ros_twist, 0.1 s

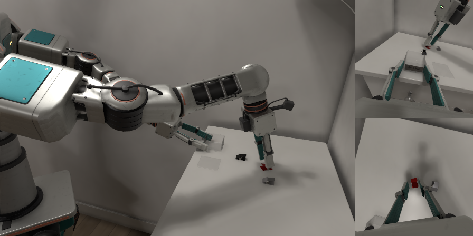R 804 -496 39, 29 -9 -95, -30 -95 0, 34. L 709 -293 18, 67 -67 -31, -71 -71 0, 63. Camera 264 -975 485, 40 82 -42, 90 -44 0

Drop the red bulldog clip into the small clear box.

right_twist: {linear: {x: -0.002, y: -0.006, z: -0.027}, angular: {x: 0.00, y: 0.00, z: 0.00}}
right_gripper: {position: 0.016}
left_twist: {linear: {x: 0.000, y: 0.001, z: 0.000}, angular: {x: 0.00, y: 0.00, z: 0.00}}
left_gripper: {position: 0.054}
